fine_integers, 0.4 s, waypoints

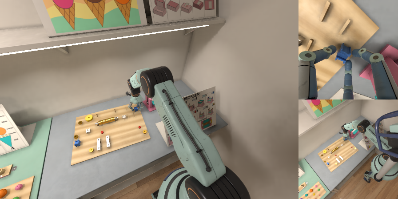R 620 28 35, -1 -1 -100, 5 -100 1, 36, tips 0 -39 147, 17 10 147, -17 10 147. Base. Camera 42 178 754, 63 -28 -72, -40 -91 0
61991,2804,3542,31353,756,-143,3567,0,-3893,14671,1673,952,14708,-1676,962,14706,0,0,0

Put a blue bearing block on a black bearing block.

62009,2805,3572,31388,905,73,2235,0,-3043,14720,1223,702,14708,-1226,712,14706,-3,-25,-1
